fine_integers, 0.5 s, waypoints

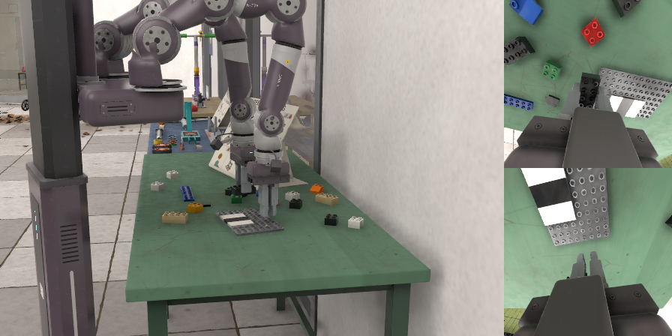R 306 -272 65, 0 0 -100, 99 -14 0, 12. L 356 -46 69, 0 1 -100, -11 -99 -1, 31. Base. Camera -387 -1476 480, 46 86 -22, 88 -47 0
30593,-27242,6495,-23707,-20539,19,1217,35560,-4618,6872,-31312,1779,-47,3051,0,0,0

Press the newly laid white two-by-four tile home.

30589,-27232,6484,-23711,-20542,26,1217,35073,-9981,4108,-31374,2201,5,6,4,5,1
